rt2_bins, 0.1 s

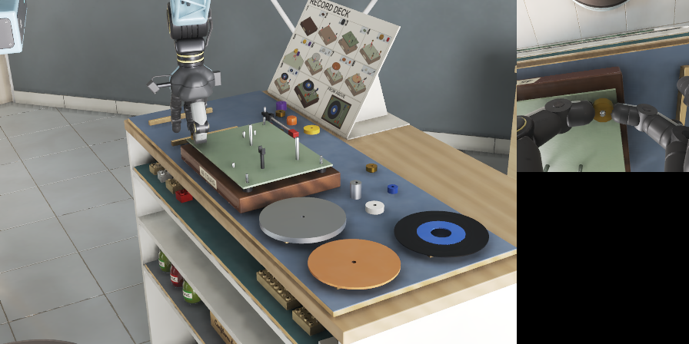R 513 69 74, 0 -1 -100, -5 100 -1, 17, tips 0 -21 157, 30 94 176, 0 19 159, -30 95 177. Base. Camera 291 -1661 795, 19 89 -42, 97 -22 -4

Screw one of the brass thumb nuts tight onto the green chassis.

0 128 128 128 128 128 115 252 128 128 128 128 128 128 128 128 128 128 128 128 128 128 128
